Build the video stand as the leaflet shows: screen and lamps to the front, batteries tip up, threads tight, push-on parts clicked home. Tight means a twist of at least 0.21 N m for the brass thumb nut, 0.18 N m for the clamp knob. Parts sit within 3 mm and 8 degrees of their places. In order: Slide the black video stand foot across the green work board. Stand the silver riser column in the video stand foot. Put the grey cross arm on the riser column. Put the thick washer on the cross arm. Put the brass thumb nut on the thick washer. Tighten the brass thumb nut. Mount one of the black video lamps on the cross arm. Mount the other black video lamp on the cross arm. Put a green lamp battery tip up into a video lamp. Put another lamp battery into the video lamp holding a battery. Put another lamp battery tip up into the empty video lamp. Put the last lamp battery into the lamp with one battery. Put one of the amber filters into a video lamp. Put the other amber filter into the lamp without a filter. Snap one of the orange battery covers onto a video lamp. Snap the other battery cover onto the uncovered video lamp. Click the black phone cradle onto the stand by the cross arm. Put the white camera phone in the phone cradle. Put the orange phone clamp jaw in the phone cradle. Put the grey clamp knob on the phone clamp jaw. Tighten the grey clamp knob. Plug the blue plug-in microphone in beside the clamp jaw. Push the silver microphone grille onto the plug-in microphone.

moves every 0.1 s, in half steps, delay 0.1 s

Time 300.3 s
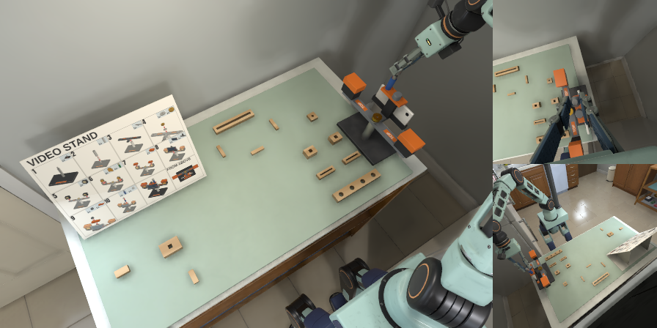C562 R608672418480594528585502553022e615591312

hold
hold
hold
R499506503
R499512503497502499500
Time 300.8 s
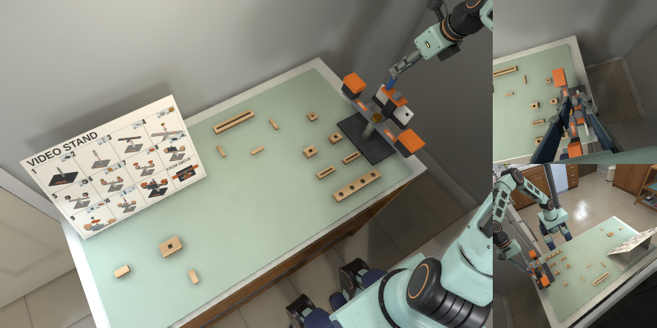C562 R608673418481594528585502553022e615591312

R501516502
R500516500500500500500
R500516500
R500516500
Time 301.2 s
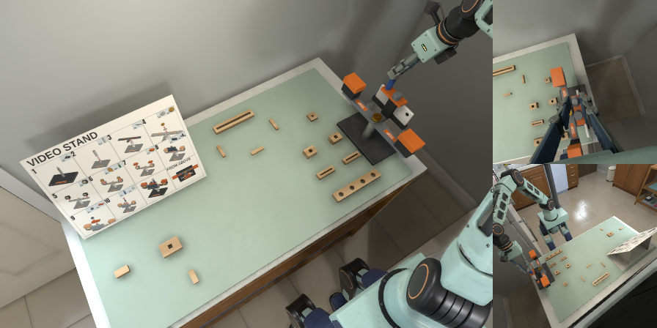C562 R608677418481594527585502552022e615592313

hold
hold
hold
R500514500
R500516500
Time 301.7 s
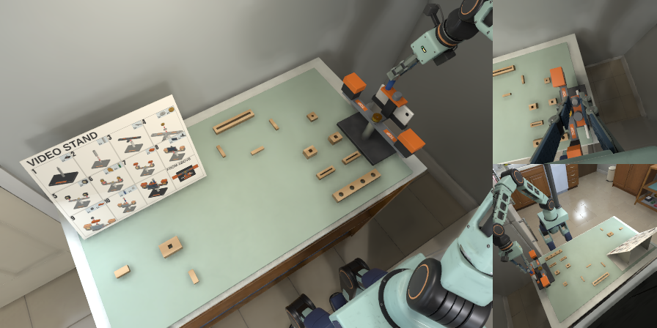C562 R608677418481594528585502552022e615592313

R500520500
R500522500
hold
hold
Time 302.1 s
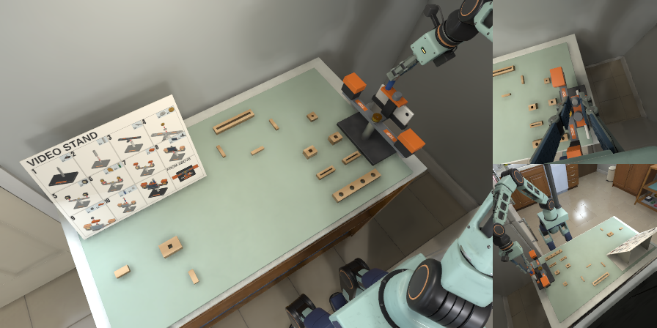C562 R608677418481594529585501552022e616592313

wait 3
R500512500
R500506500
R500500500
R500496500
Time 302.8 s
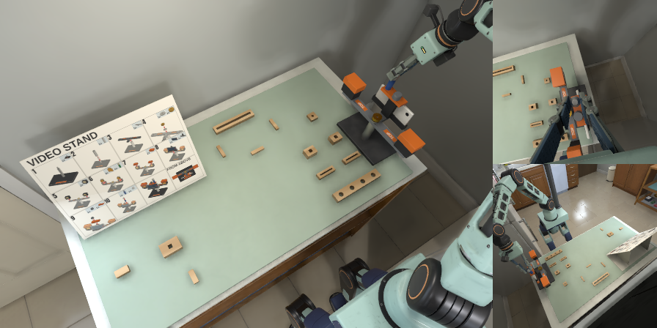C562 R608677418481594528585502552022e615592313

hold
hold
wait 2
R500498500500500500511
hold
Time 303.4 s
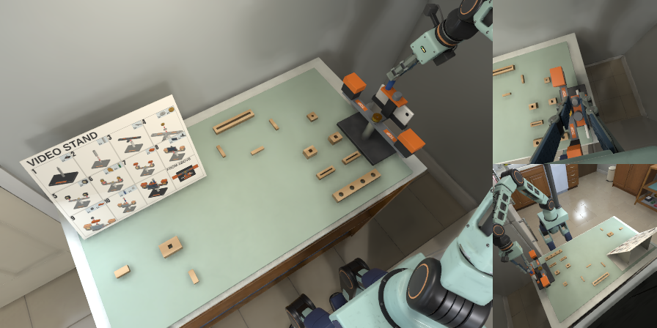C562 R608677418481594527585502552022e615592313

hold
hold
hold
R500502500
hold
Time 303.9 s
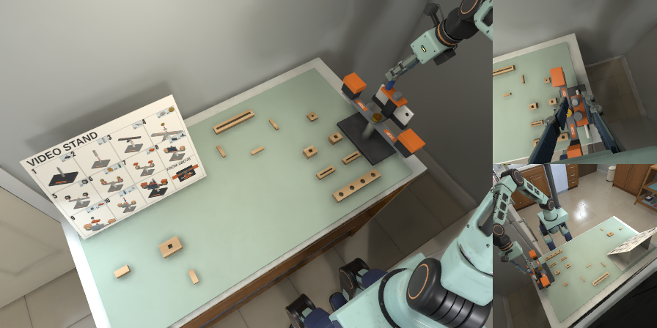C562 R608677418481594527585502552033e615592313

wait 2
R500488500
R499472498
R500454492
R498444486500500500520
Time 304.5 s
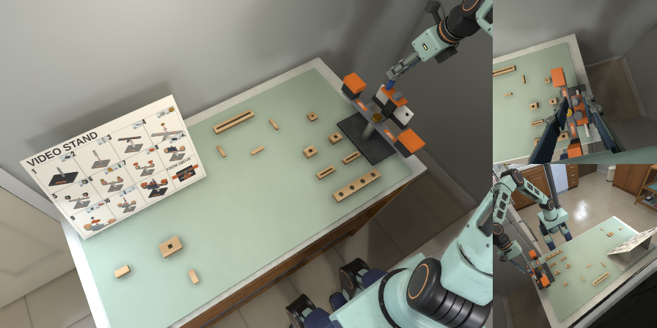C562 R608673418481594527585502552033e614591312

R498442473
R496446461500500500535
R496458459
R496472466498500501514
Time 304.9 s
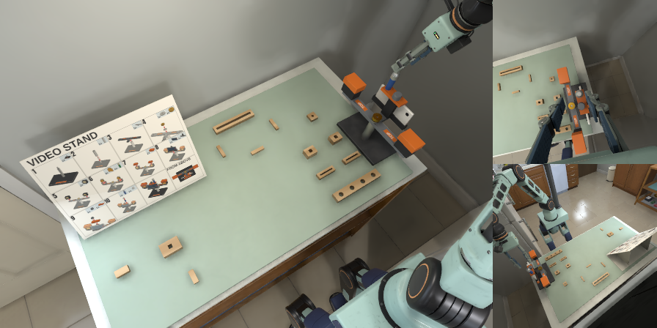C562 R608661411482594528585501552063e612585304

R496492474
R498504480
R501506489
hold
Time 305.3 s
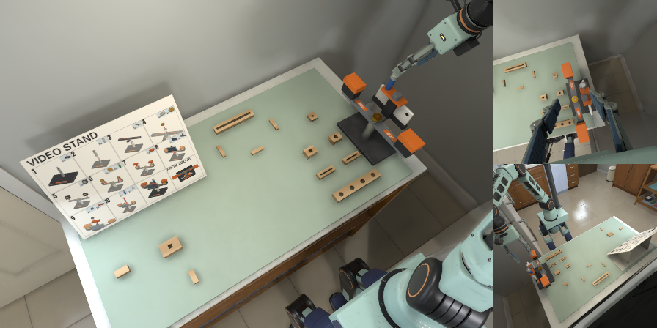C562 R607659406481594527585502552070e610584300

R500502500500500500500
hold
hold
hold
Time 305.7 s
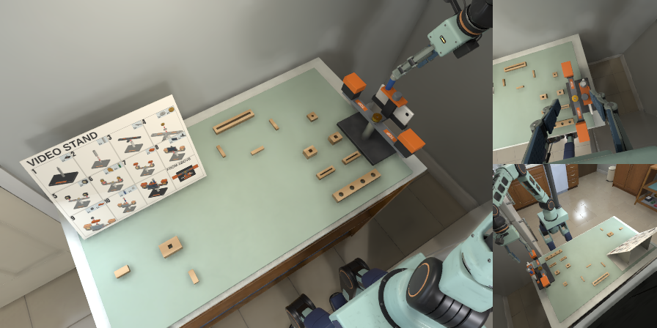C562 R607659405481594527585502552070e610583300

hold
hold
hold
hold
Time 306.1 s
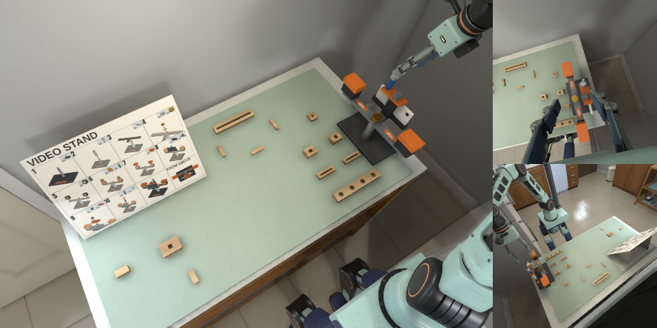C562 R607659405481594527585502552070e610583300

hold
hold
hold
hold
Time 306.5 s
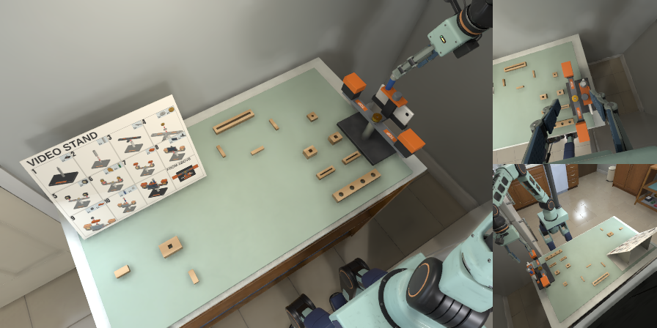C562 R607659405481594527585502552070e610583300

done
